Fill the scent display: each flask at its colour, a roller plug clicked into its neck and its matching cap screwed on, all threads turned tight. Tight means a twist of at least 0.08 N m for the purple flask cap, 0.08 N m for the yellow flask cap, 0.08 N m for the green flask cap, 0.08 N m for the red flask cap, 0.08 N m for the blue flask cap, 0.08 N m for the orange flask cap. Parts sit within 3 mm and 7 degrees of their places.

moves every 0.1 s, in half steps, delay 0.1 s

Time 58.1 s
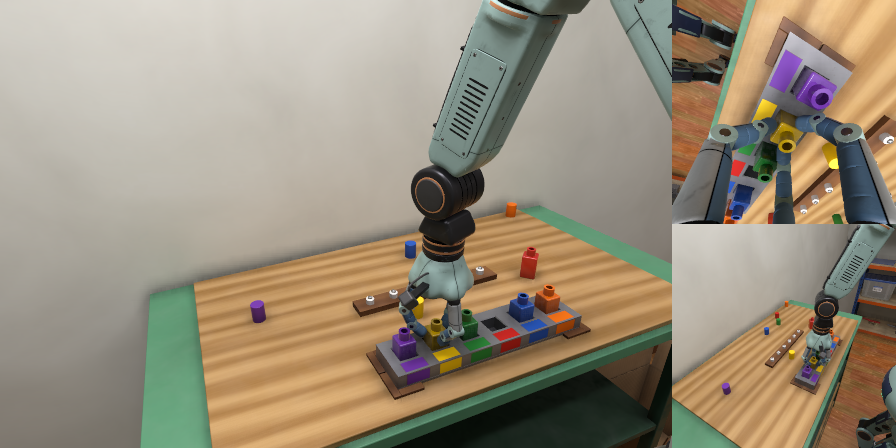C524 R540610389499600504470496595031t500481645i521512646m477513646e564470353

R500488500t500485501i511506501m489507501
R502472501i507504501m494504501
R503452503501496498500m499500501
R525446522501488498500
R557452553499478498500t500499500
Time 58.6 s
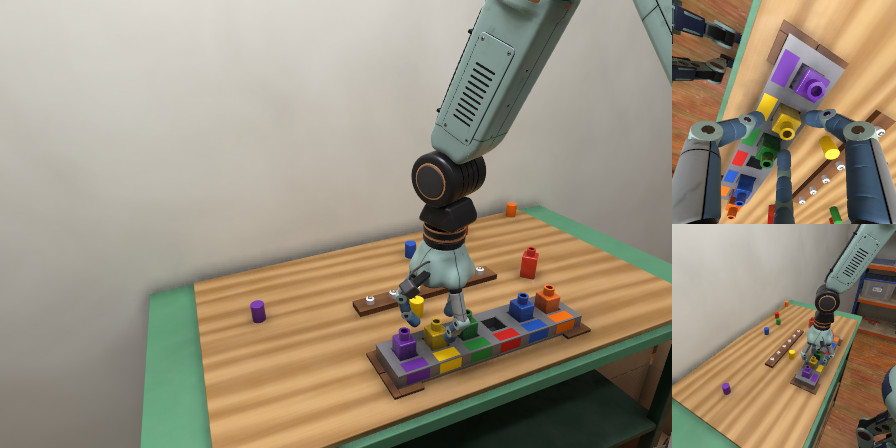C524 R541602389500600504468496595054t500466646i531518646m469518647e569466347

R582468575498472499500
R590486582499470498500
R591496584499470498500
R593500585499470498500
R594502583499470496500
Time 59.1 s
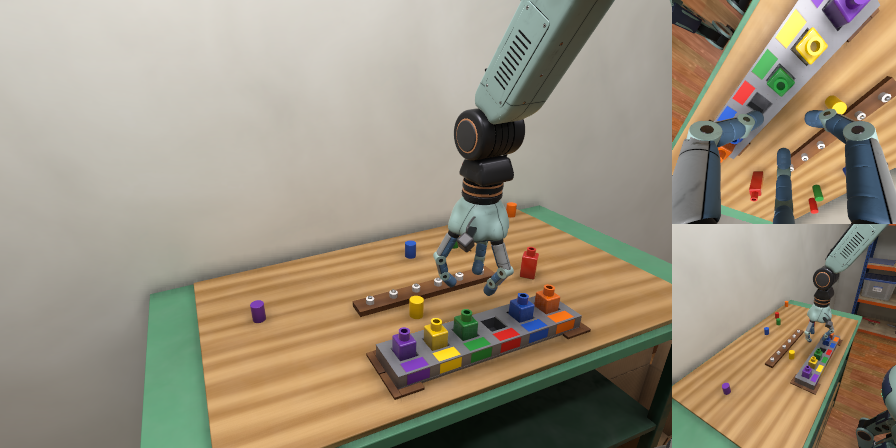C524 R563596410499600502444497583054t500465646i531518646m470517647e579468355

R593502585499468496500
R591500584499468498500
R593500585501470498500
R592502582501470498500
R592506582499470498500
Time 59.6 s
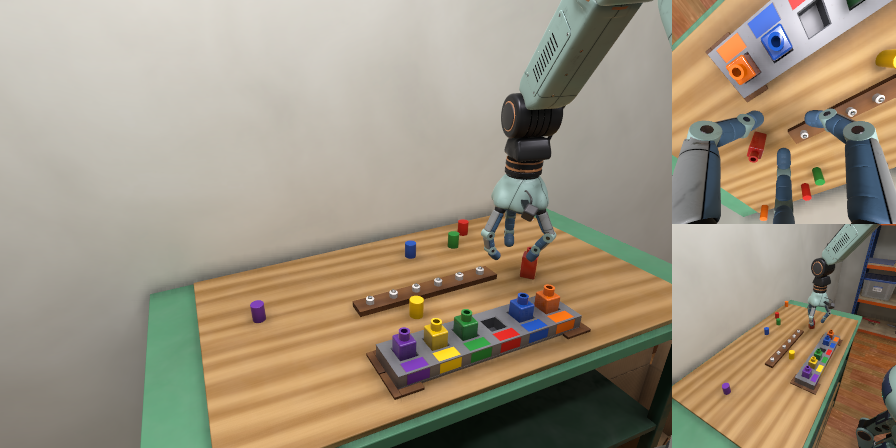C524 R588596432499600501423499563054t500465646i531518646m470517647e590476368

R577514571499474498500
R556524550501480498500
R531520528501486498500
R512510510
hold
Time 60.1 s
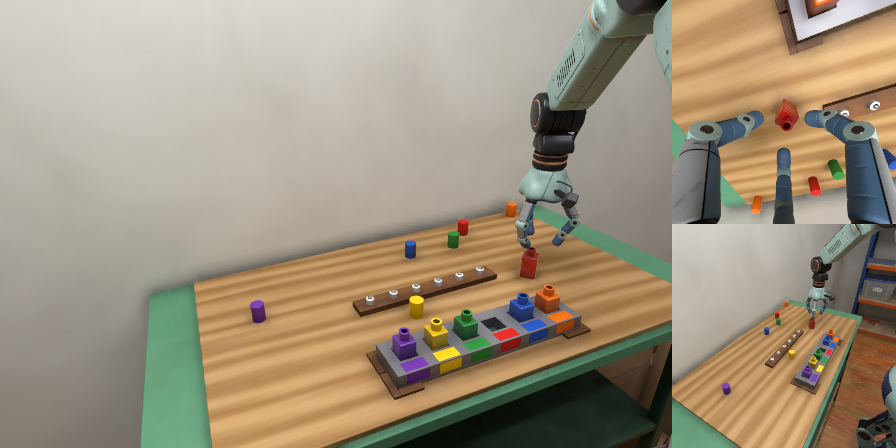C524 R604600446500600499412500547054t500465646i530518646m470517647e596485377

R498500499
hold
hold
R494526506502502501500t500504500i496498500m505497499
R488550511502504501500
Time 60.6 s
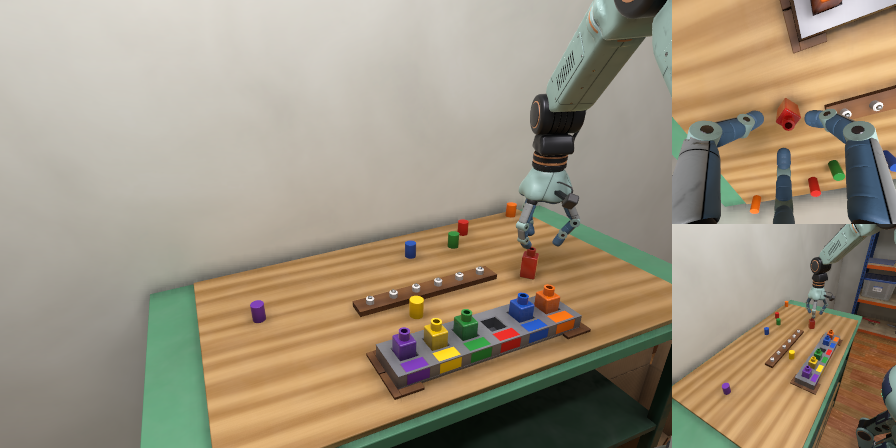C524 R604600446500600500412500547054t500465646i530518646m470517647e596486378

R491554510t500504500i496498500m505498500
R496540505t500504500i496498500m504498500
R500524500t500504500i496498500m504498500
R501510498t500504500i496498500m504498500
Rt500504500i496498500m504498500
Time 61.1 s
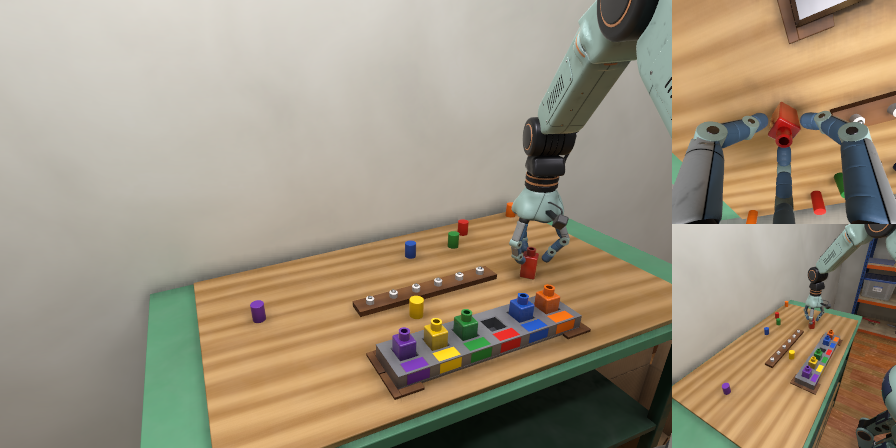C524 R602611448500600501413500549040t500472646i524514646m477514646e595491382

Rt500504500i496497500m504498500
Rt500504500i496497500m504497500
R500502500t500504500i501500500m499500500
Rt500504501i501501500m499501500
Rt500503499i494497498m506497498
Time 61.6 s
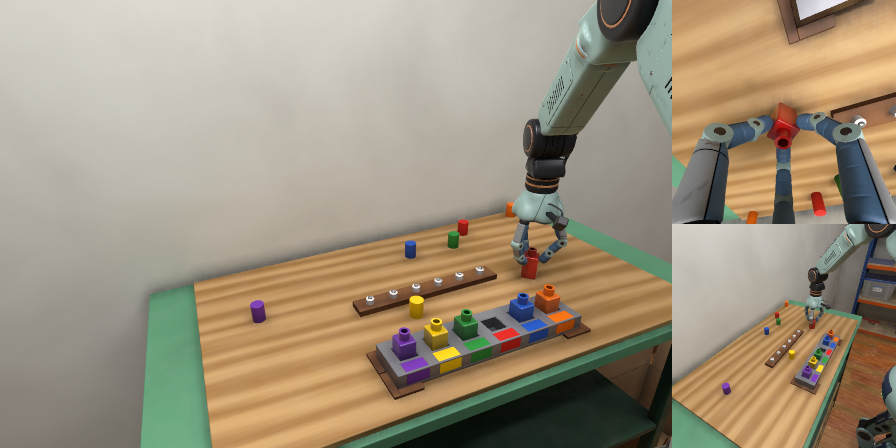C524 R602611448500600501413500549033t500477646i523512647m478512647e595491382

Rt500507496i485492494m515492494
Rt500513493i479488489m521488489
Rt500514493i479489489m521489489
hold
R500496500i480491490
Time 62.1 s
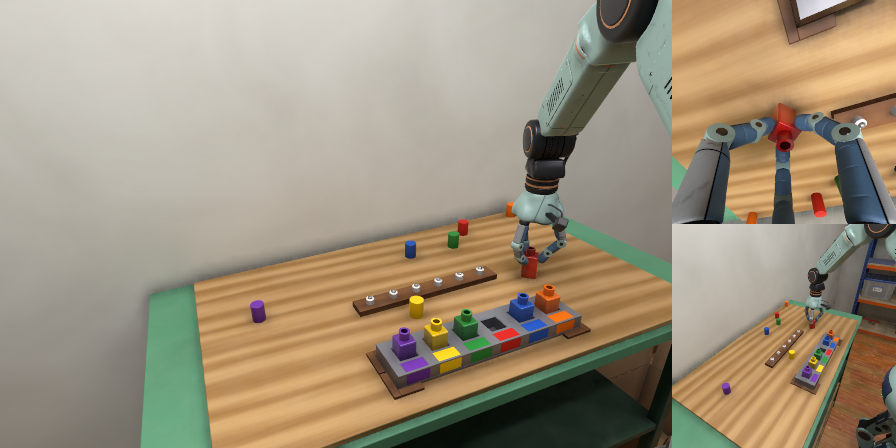C524 R602611448500600501413500549027t500480645i521510646m480510646e595492383

R500476500500504500500
R499450498500510500500
R491424487500518500500
R481408473500524500500
R465418452500526500500
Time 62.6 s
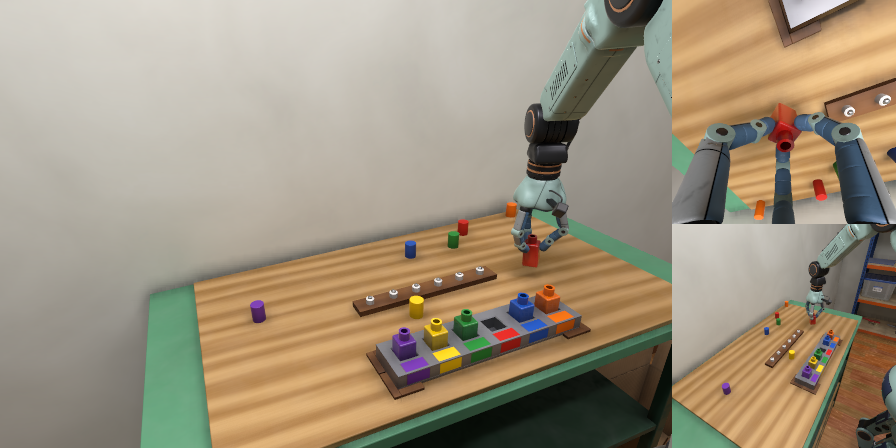C524 R601599446500600501418500557027t500480645i521510646m480510646e594482375

R452440431500528500500
R443466420499528502500
R438488414498528501500
R435498411498528501500
R436500409498528499500
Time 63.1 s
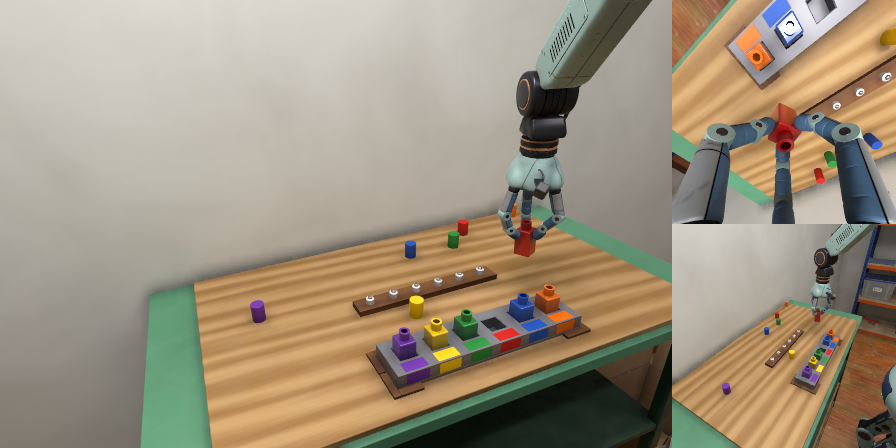C524 R587588426500600501436500576027t500480645i520510646m480510646e587469357

R436502409500528500500
R437510412499528502500
R441530419499528502500
R449550432498528501500
R469558457498522501500t500512495i480490490
